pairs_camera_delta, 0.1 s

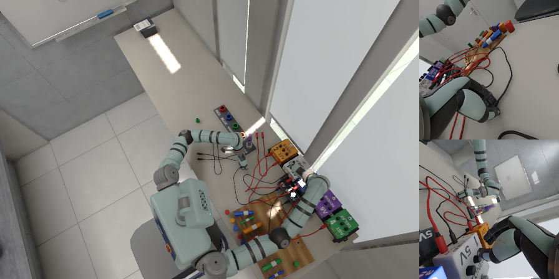R 428 152 1362, 18 5 98, -71 -68 16, 18, tips 13 24 105, 18 55 105, 3 54 105. L 187 155 1569, 8 43 90, -50 -76 41, 10, tips 13 -27 104, 18 -50 105, 3 -50 105. Base. Camera 1509, -8 -42 -90

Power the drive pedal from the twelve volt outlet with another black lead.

R: position x=+0 y=+0 z=+0 grip=+1 thumb thumb_x=+0 thumb_y=+0 thumb_z=+0 index index_x=+0 index_y=-1 index_z=+0 middle middle_x=+0 middle_y=+0 middle_z=+0 | L: position x=-1 y=+0 z=+1 rotation rx=+0.0 ry=+0.0 rz=-0.1 grip=+8 thumb thumb_x=+0 thumb_y=+5 thumb_z=+0 index index_x=+0 index_y=-2 index_z=+0 middle middle_x=+0 middle_y=-4 middle_z=+0 | base forward=+0 left=+0 turn_left=+0.0
